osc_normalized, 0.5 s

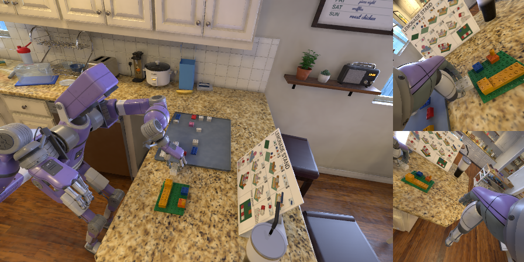R 382 -334 245, 0 0 -100, 100 0 0, 96, tips 15 -12 123, 21 106 124, 4 106 125, -13 107 122. L 579 16 85, 1 0 -100, -99 -12 -1, 25, tips 15 -27 124, 23 -67 125, 6 -67 125, -11 -43 56. Base. Camera 811 -610 782, -18 79 -58, 96 27 8

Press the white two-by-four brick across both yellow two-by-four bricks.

[0.000, 0.000, 0.000, 0.000, 0.000, 0.000, -1.00, 0.000, 0.000, 0.000, 0.000, 0.000, 0.000, 0.000, 0.000, 0.000, 0.000, 0.000, 0.000, 0.008, -0.566, -0.017, -0.001, -0.005, 0.003, 0.78, 0.000, 0.000, 0.000, 0.000, 0.000, 0.000, 0.000, 0.000, 0.000, 0.000, 0.000, 0.000, 0.000, 0.000, 0.000]
